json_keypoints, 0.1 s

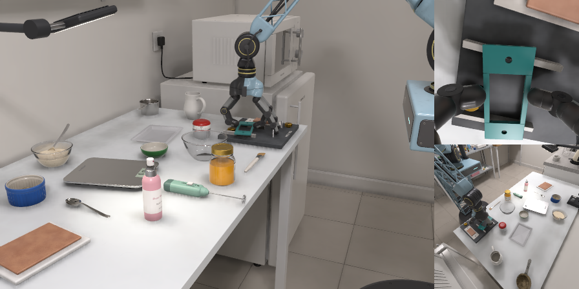R 655 -246 35, 0 0 -100, -99 -15 0, 47, tips 0 -36 159, 30 106 170, 0 35 162, -30 106 170. Camera 264 1147 492, 32 -89 -34, -94 -34 0
{"arm": {"points": [655.5, -246.3, 155.4, 688.4, -241.2, 35.3, 621.8, -251.2, 35.5], "thumb": [0.0, -36.1, 158.6], "index": [30.3, 106.2, 169.9], "middle": [0.0, 34.6, 161.9], "ring": [-30.3, 105.6, 170.3]}}

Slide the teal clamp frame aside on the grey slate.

{"arm": {"points": [655.4, -246.4, 154.3, 680.8, -242.2, 34.2, 629.0, -250.4, 34.4], "thumb": [0.0, -34.5, 158.7], "index": [30.3, 105.8, 170.1], "middle": [0.0, 29.6, 159.9], "ring": [-30.3, 106.3, 170.1]}}
